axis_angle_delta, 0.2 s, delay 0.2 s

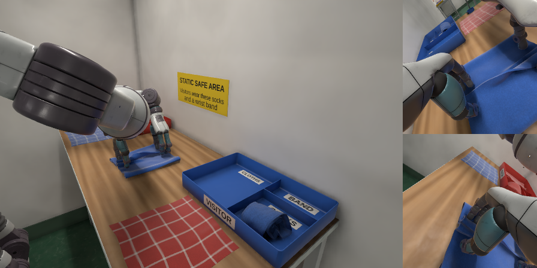R 507 -59 28, 0 1 -100, 0 100 1, 52, tips 21 22 153, 30 95 155, 6 94 154. L 688 -44 31, -1 0 -100, 0 100 0, 44, tips 21 -26 153, 30 -90 155, 6 -91 154. Base. Camera 282 -935 477, 55 75 -36, 81 -59 1

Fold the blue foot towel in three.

right position: -0.1 -0.1 -0.2; rotation: 0.99 0.03 -0.11 4.4; gripper: 5.2; thumb: 0.0 0.0 0.0
left position: 0.0 0.0 0.0; gripper: 4.5; thumb: 0.0 0.0 0.0; index: 0.0 0.0 0.0; middle: 0.0 0.0 0.0
base: 0.0 0.0 0.0
